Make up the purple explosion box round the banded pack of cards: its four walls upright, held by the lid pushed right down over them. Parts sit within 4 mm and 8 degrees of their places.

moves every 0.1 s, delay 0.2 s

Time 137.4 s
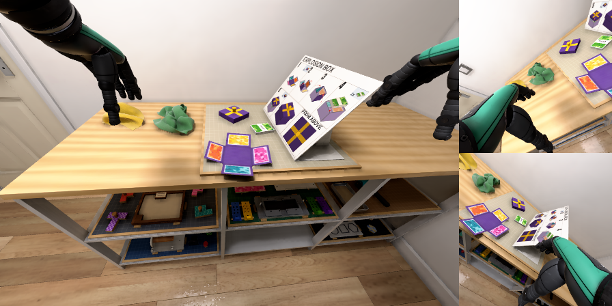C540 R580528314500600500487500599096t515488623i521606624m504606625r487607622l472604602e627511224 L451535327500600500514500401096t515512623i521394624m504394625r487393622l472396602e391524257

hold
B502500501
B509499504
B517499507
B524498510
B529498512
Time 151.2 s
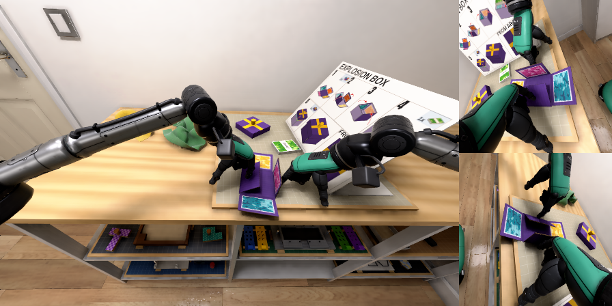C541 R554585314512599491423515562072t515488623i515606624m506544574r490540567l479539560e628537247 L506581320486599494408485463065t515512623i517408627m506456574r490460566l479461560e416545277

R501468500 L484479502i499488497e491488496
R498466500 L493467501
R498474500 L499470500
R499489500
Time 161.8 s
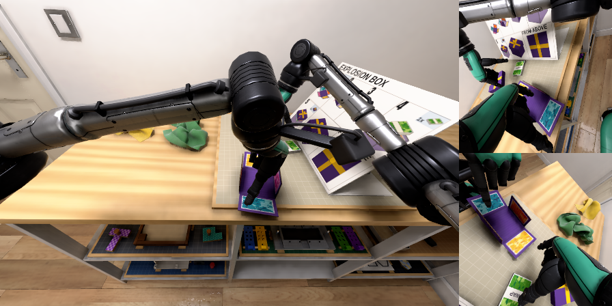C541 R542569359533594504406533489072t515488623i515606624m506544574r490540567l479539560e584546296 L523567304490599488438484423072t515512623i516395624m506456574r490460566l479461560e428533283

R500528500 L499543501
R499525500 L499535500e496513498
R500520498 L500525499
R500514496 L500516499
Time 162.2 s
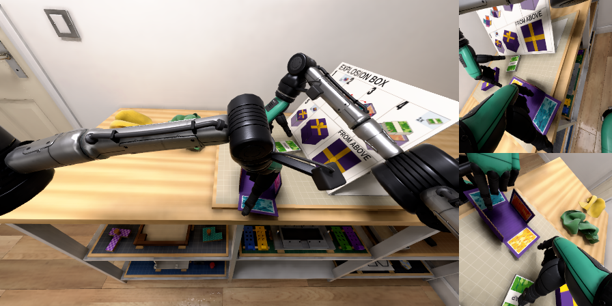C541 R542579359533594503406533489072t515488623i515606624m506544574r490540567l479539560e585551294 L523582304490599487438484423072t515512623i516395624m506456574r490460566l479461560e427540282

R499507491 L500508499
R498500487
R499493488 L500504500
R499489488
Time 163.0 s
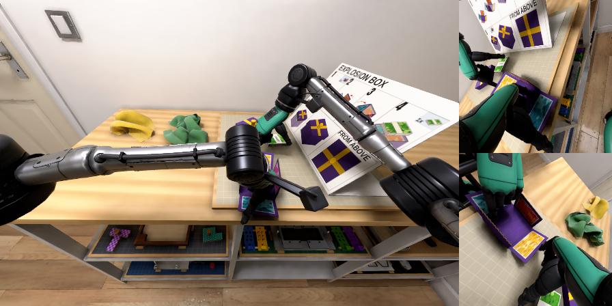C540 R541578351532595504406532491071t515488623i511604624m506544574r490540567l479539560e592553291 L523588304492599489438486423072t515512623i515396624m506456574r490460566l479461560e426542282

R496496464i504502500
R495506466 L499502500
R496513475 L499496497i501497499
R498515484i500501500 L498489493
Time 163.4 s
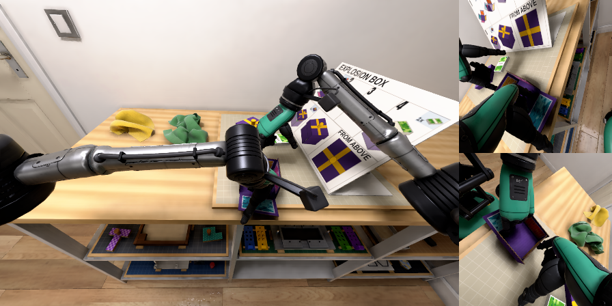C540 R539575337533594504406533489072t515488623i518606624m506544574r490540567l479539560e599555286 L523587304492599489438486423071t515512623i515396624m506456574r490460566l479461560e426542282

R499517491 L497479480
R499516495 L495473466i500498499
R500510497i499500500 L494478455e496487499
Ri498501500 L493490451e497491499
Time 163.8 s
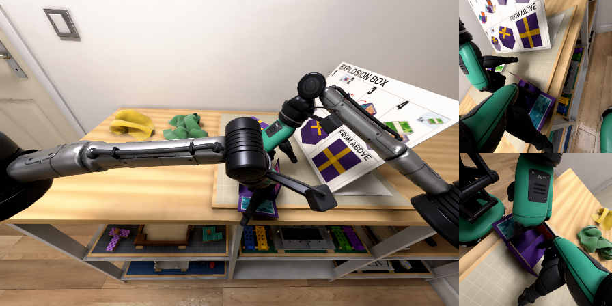C541 R538581330532594504406533489072t515488623i518606624m506544574r490540567l479539560e601558283 L522581298491599488438485423071t515512623i516396624m506456574r490460566l479461560e425539282

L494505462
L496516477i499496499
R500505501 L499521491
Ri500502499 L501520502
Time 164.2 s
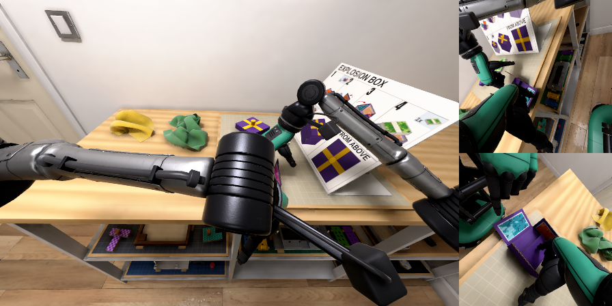C540 R538582330531595504406531489071t515488623i515605624m506544574r490540567l479539560e602558283 L519580280491599488438485423070t515512623i516398625m506456574r490460566l479461560e424538282

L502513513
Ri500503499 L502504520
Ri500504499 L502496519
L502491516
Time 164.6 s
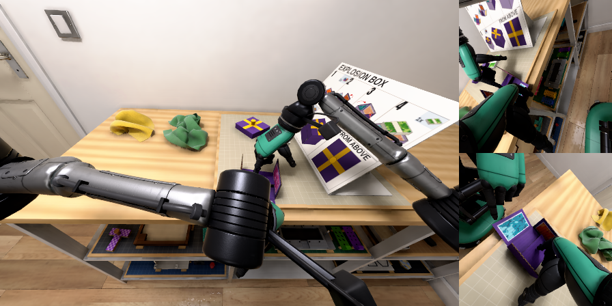C540 R537582330531595504406531489071t515488623i516604624m506544574r490540567l479539560e602558283 L520586283490599488438484423072t515512623i515394624m506456574r490460566l479461560e424541282

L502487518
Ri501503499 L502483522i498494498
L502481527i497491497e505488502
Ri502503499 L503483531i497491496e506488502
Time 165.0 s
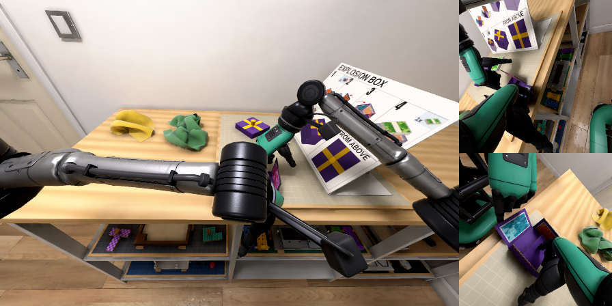C540 R538582330531595504406531489072t515488623i514605624m506544574r490540567l479539560e602558283 L521581289491599488437485423069t515512623i517401626m506456574r490460566l479461560e424539283

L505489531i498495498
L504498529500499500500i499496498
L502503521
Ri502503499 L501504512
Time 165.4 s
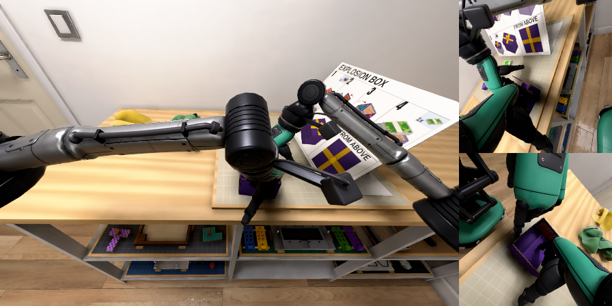C540 R538582330531595504405531489072t515488623i515606624m506544574r490540567l479539560e602558282 L522576300490599488438484423072t515512623i514395624m506456574r490460566l479461560e426536283

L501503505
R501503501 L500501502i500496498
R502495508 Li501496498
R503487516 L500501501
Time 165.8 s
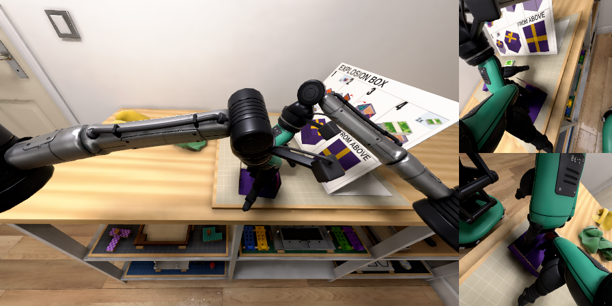C540 R538582330531595504405531489072t515488623i515606624m506544574r490540567l479539560e602558282 L523577306490599488439484423072t515512623i514395624m506456574r490460566l479461560e428537283

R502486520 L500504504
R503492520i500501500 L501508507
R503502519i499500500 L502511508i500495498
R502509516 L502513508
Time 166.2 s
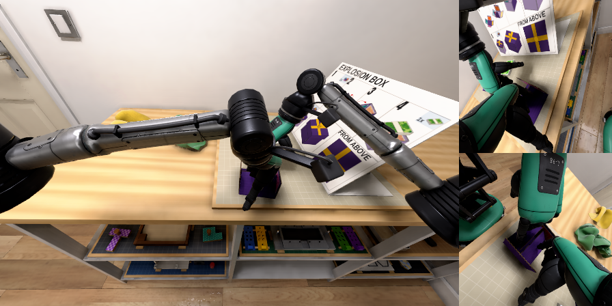C540 R539578337532595503406532489072t515488623i516606624m506544574r490540567l479539560e597556287 L523578307490599488439484422072t515512623i515395624m506456574r490460566l479461560e428538283

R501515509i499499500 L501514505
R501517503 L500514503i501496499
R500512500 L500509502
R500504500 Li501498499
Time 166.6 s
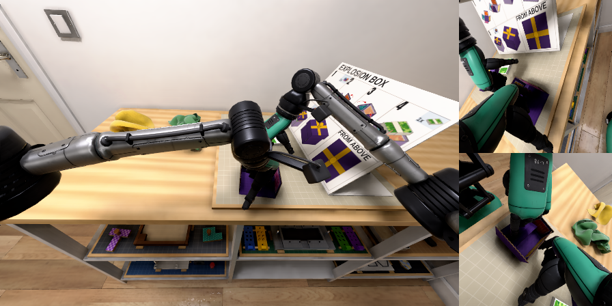C540 R540582342533594503406533489072t515488623i515605624m506544574r490540567l479539560e596557287 L524584310490599488439484422073t515512623i515392623m506456574r490460566l479461560e429541283

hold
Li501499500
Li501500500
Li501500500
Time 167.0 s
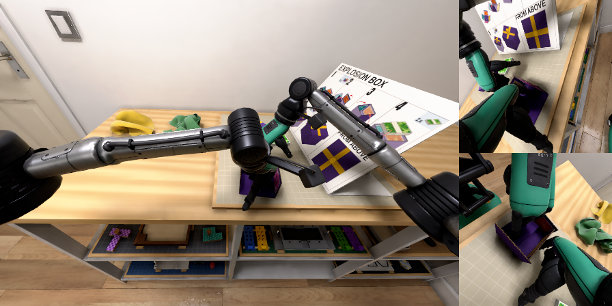C540 R540585342533594504406533489072t515488623i515605624m506544574r490540567l479539560e596558287 L524585311491599489439486422073t515512623i515392623m506456574r490460566l479461560e428541283

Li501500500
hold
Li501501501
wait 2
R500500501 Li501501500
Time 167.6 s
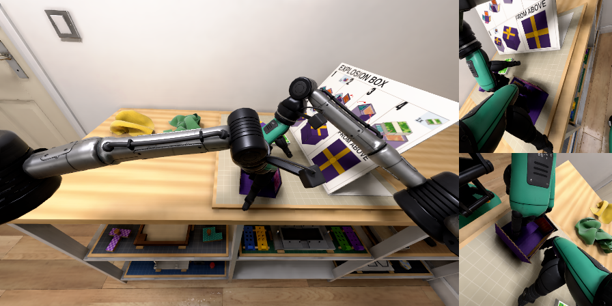C540 R540584342533594504406533489072t515488623i515605624m506544574r490540567l479539560e596558287 L524585311492599489439486422073t515512623i515393623m506456574r490460566l479461560e428541283

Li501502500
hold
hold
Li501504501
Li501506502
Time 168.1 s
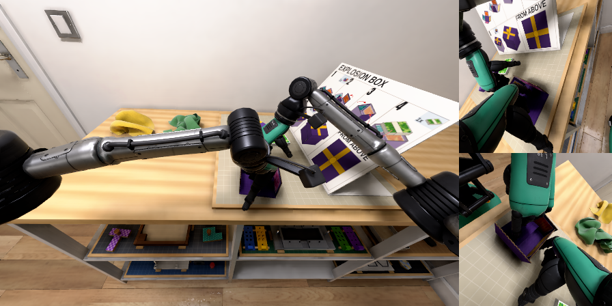C540 R540584343533594504406533489072t515488623i515605624m506544574r490540567l479539560e596558287 L524585311492599489439486422073t515512623i515393622m506456574r490460566l479461560e428541283

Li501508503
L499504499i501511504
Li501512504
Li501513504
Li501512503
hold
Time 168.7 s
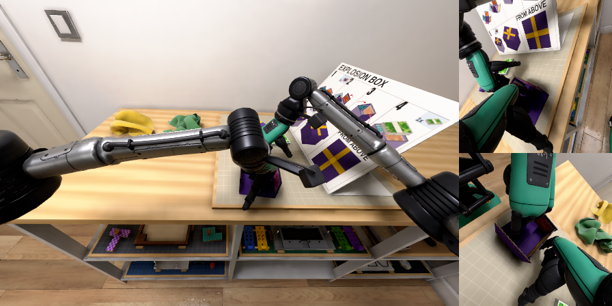C540 R540584343532595504406533489072t515488623i515605624m506544574r490540567l479539560e596558287 L524585311492599490438487422071t515512623i516397625m506456574r490460566l479461560e428541283

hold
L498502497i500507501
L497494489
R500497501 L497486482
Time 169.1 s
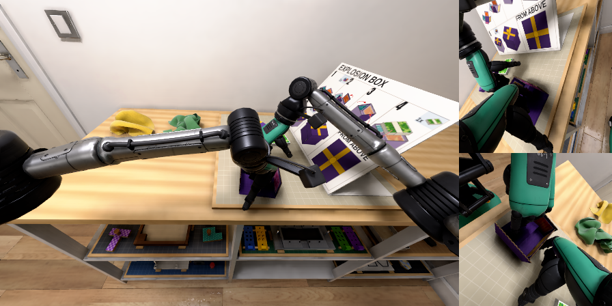C540 R540584343532595504406533489072t515488623i515605624m506544574r490540567l479539560e596558287 L524585310491599489438486422067t515512623i516404626m506456574r490460566l479461560e428541283

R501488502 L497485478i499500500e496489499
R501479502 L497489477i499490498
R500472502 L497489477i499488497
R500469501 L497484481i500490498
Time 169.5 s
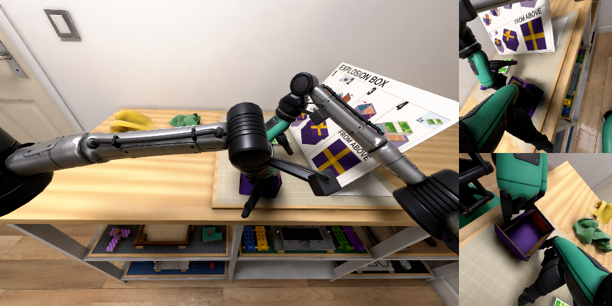C540 R540580343532595504406533489072t515488623i515605624m506544574r490540567l479539560e595556288 L523580302491599488439485422067t515512623i515405626m506456574r490460566l479461560e426538283

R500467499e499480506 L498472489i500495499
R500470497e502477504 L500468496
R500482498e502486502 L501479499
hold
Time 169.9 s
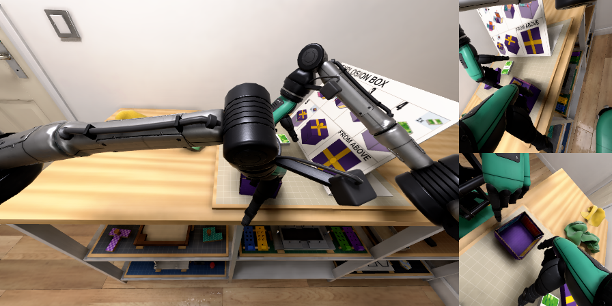C540 R540566343532595504406533489072t515488623i515605624m506544574r490540567l479539560e594548291 L522569296491599488439485422072t515512623i515395624m506456574r490460566l479461560e426533283

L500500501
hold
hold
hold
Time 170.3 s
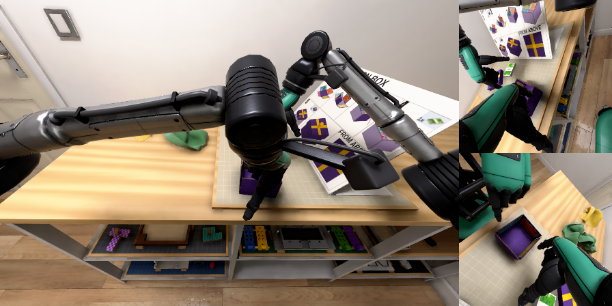C541 R540565343532595503406532489072t515488623i515605624m506544574r490540567l479539560e594547291 L522567296490599488439484422071t515512623i515396624m506456574r490460566l479461560e427532282

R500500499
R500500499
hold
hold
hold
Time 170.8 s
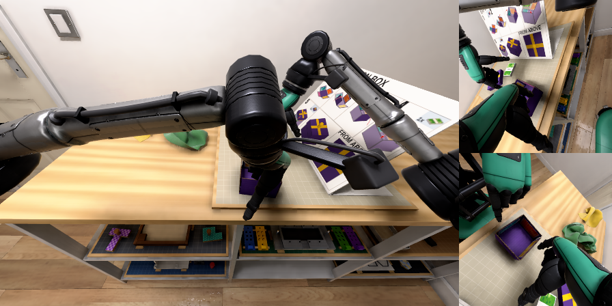C541 R540565343532595504406533489072t515488623i515605624m506544574r490540567l479539560e594547291 L522567296490599488439484422071t515512623i515396624m506456574r490460566l479461560e427532283

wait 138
R502501504501505501500t500502501i500494502 L492499501
R503502508501510502500t500507502i500489502 L484498503500501500500
R504503512501514503500t500511501 L478498505
R505504515502517504500t500507501i500495500 L475498506500501500500
R506504516503518504500t500503500 L473498506500502500500
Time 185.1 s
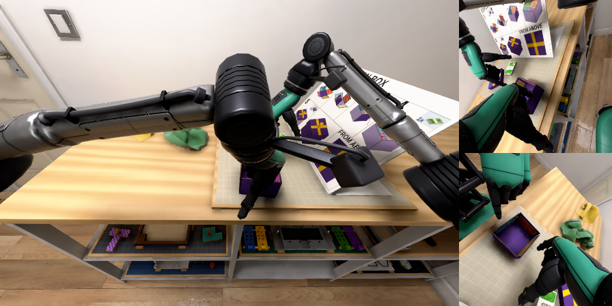C541 R541565345531595501405531499063t515492624i515597626m506544574r490540567l479539560e595547290 L517567297490599488438485423071t515512623i515396624m506456574r490460566l479461560e421533281

R507504515503518504500i500498500 L473498506e476500488
R507504515503518503500t500509501i500490501m500500498r500500498l500500499 L474498506
R506505515504518503500t500501500i500499500m501500500r500500499l500499500 L474498506500501501500
R506505515504518503500t500506500i500495500m500500499r500500499l500500499 L473498506
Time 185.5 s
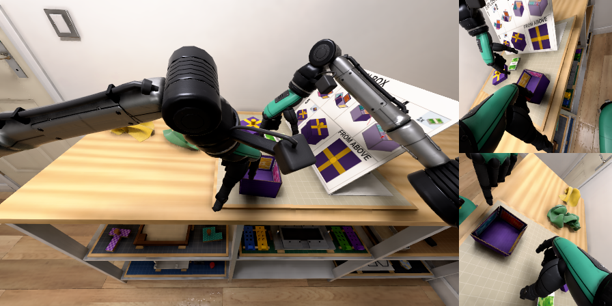C541 R543568352525597497407525526055t515498625i515593626m506544574r490540566l479539560e598549288 L506566300490599488437485424071t515512623i515396624m506456574r490460566l479461560e411534276

R506504515504518503500t500498499i500506499m500500501r500500501l500500501 L473498506500502500500
R506504514504518503500 L473498506
R506504514504518502500i500505500 L473498507
R506504515505518502500 L474498507499501500500
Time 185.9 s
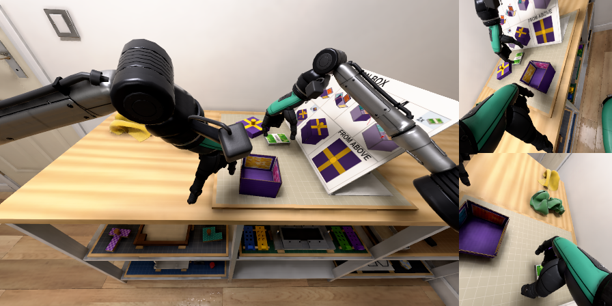C541 R546570358520598496416519551050t515502625i515591625m506544574r490540566l479539559e600550286 L494565303490599489435485425071t515512623i515396624m506456574r490460566l479461560e401536269

R506505515505517501500 L474498506500502500500
R506505514504517501500e503499498 L473498506500502501500
R505504514504518501500 L473498506
R506504515505518501500 L473498506500501500500
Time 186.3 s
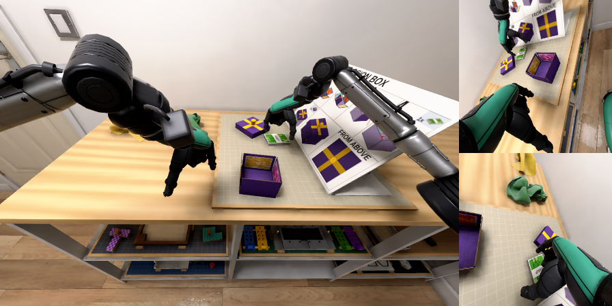C541 R548572364517599497430514571053t515500624i515594626m506544574r490540566l479539560e601551286 L484565306490599489434485426071t515512623i515396624m506456574r490460566l479461560e396537264

R505505515505517500500 L473498506500501500500e486498483
R505504514505517500500 L473498507500501500500
R505504514505518500500 L473498507500501500500
R506505514505518499500 L473498506500502500500
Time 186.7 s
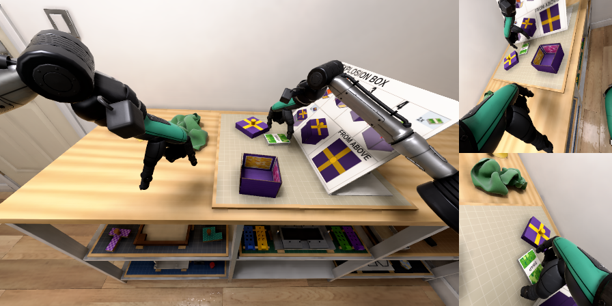C541 R551574372515599499455508589053t515500624i515594626m506544574r490540566l479539560e600551286 L471564309489599489433485428071t515512623i515396624m506456574r490460566l479461560e388537255

R505505514504517499500 L474498506
R504503512503514499500 L479499505
R503502509503510499500 L484499504
R502501504502506499500 L491499502
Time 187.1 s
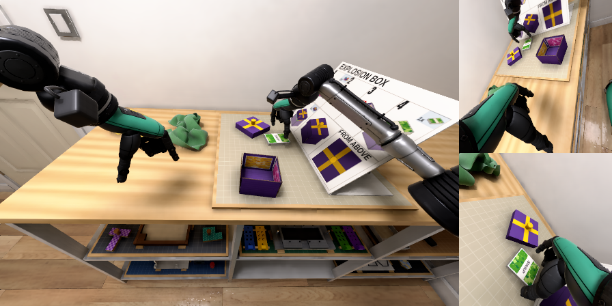C541 R553576378516599501479502598053t515500624i515594626m506544574r490540566l479539560e597552288 L460563312490599489431485429071t515512623i515396624m506456574r490460566l479461560e385538249

R501500501 L498499500500501501500
hold
L501500500500500500500
hold
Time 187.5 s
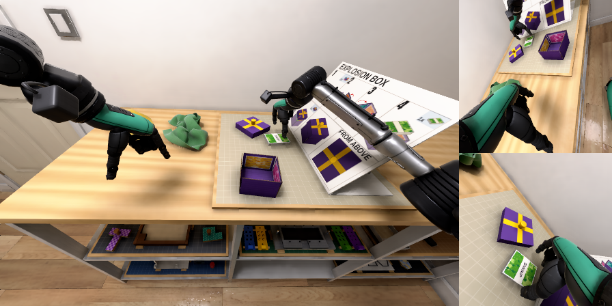C541 R554576380517598502487500599053t515500624i515594626m506544574r490540566l479539560e596552288 L456563312489599489431484430071t515512623i515396624m506456574r490460566l479461560e384538248

hold
L500499499
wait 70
R502512499
R503523499
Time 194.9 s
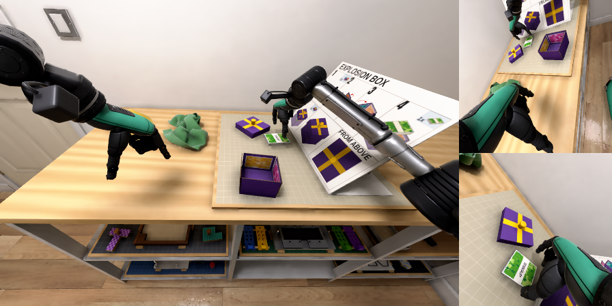C541 R554576380517598502487500599053t515500624i515594626m506544574r490540566l479539560e596552288 L456563312489599489431485430071t515512623i515396624m506456574r490460566l479461560e384538248

R502525499
R500520499
R500515499
R500511499
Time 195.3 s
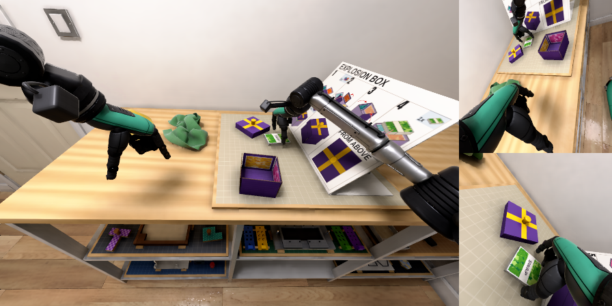C541 R555585379517598502487500599053t515500624i515594626m506544574r490540566l479539560e597556286 L456563312489599489431485430071t515512623i515396624m506456574r490460566l479461560e384538248

R500505500e501498499
hold
hold
hold
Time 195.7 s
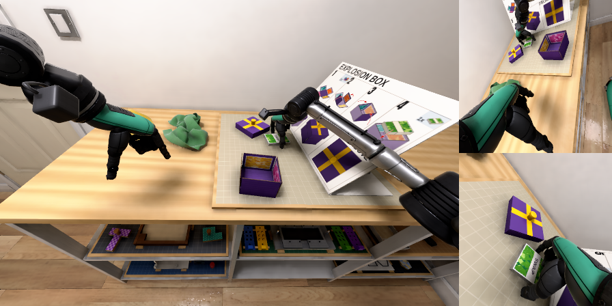C540 R555589380517598502486500599054t515500624i515594626m506544574r490540566l479539560e598556286 L456563313489599489431485429071t515512623i515396624m506456574r490460566l479461560e384538248

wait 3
Rt501499500
hold
Ri500499499
hold
hold
Ri500501500
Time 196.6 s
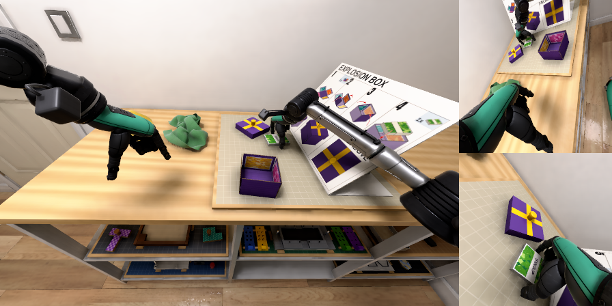C540 R555589380517598502487500599054t515500624i515593625m506544574r490540566l479539560e598556286 L456564313489599489431485429071t515512623i515396624m506456574r490460566l479461560e384538248

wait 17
Rt500499501
Rt500506500i500492500
R500500500t500511500i500486501
R501499500t500510499i500486500
Rt500511500i500492501
Rt501500500i500499500
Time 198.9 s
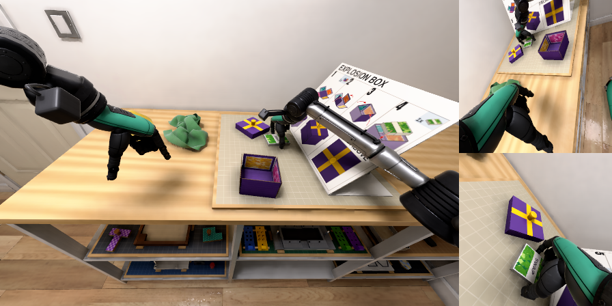C540 R555589380517598502487500599043t515506625i515585625m506544574r490540566l479539560e598556286 L456563313489599489431485429071t515512623i515396624m506456574r490460566l479461560e384538248

Rt501506500i501493500m500500499r500500498l500500499
Rt501513500i501486499m500500497r500500497l501500497
Rt500518499i501482498r500500497
Ri501483498m500500497r500500497l501501497
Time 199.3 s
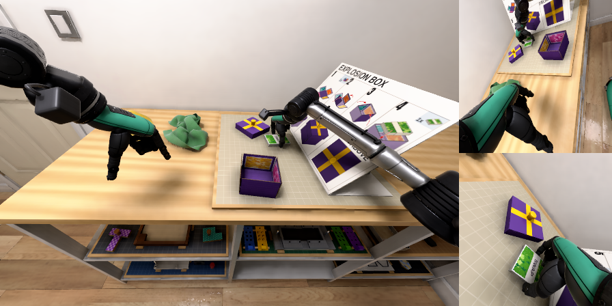C540 R555589380517598502487500599040t515508624i515582626m506544573r490540565l479539559e598556286 L456563313489599489431485429071t515512623i515396624m506456574r490460566l479461560e384538248

Rt500519498i501482497m500500497r500500497
Rm500500497r500500497l500500498
Rm500500497r500500497l500500498
hold
Ri502483498m500500497r500501497l500501498
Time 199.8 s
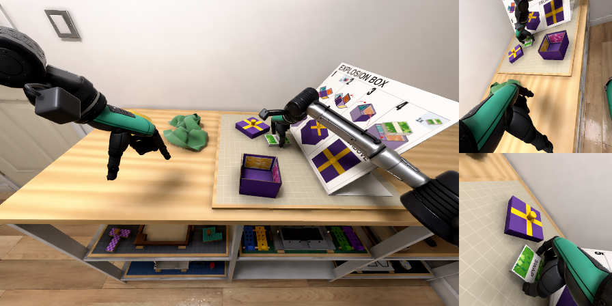C540 R555589380517598502487500599039t515508624i514582625m506544567r490540560l479540554e598556286 L456563313489599489431485429071t515512623i515396624m506456574r490460566l479461560e384538248

hold
R500498499m500500497l500501498
R499493499500501499500
R498486497501502498500m500501498r500501499l500501498
R494478492501502496500
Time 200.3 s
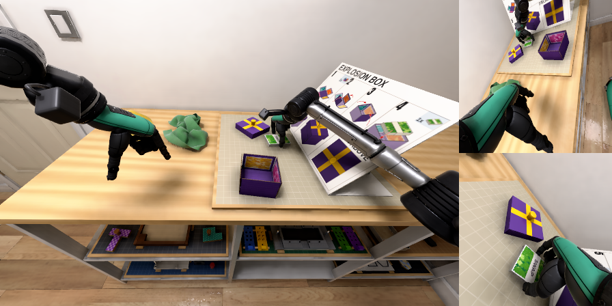C540 R555588379518598502487500599039t515508624i515582625m506544564r490541557l478541552e598556286 L456563313489599489431485430071t515512623i515396624m506456574r490460566l479461560e384538248

R490472484500503494500
R484468474500504493500r499501499
R480469465501504492500
R477471461500505491500
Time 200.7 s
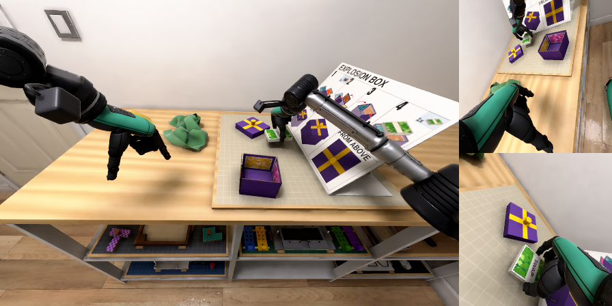C540 R551577373526597502492500600040t515508624i515582625m506545563r490542556l478542551e597553288 L456563313489599489431485430071t515512623i515396624m506456574r490460566l479461560e384538248

R476475459499505491500
R475478457499505491500e487489510
R475481456499505491500e487483511
R475486456499504492500e490465510
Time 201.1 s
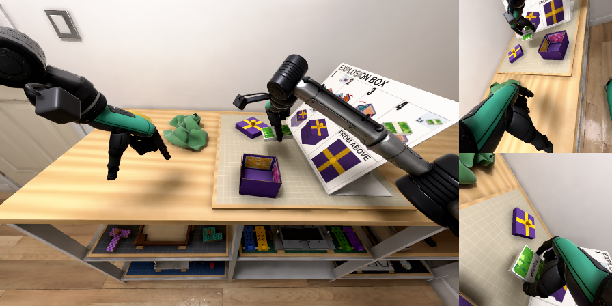C540 R541566355538593501499499600040t515508624i515582625m506545563r490542556l478542551e593549291 L456564313489599489431485430071t515512623i515396624m506456574r490460566l479461560e384538248

R475492457499504492500e490443508
R476499455499505491500e487431504
R478506454498506491500e478437502
R484510462498505493500e475456501
